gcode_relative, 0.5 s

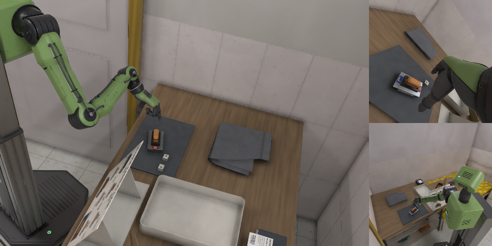R 375 -438 172, -15 -12 -98, 51 -86 3, 64, tips 15 -8 124, 15 98 126, 7 44 74, -10 40 66. Camera -573 -1288 1312, 61 42 -67, 65 -76 11

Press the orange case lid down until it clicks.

G91 G1 X-7.2 Y8.9 Z16.0 A-0.4 B0.1 C0.1 S72.1
M100 (ring) -0.2 -0.1 1.0
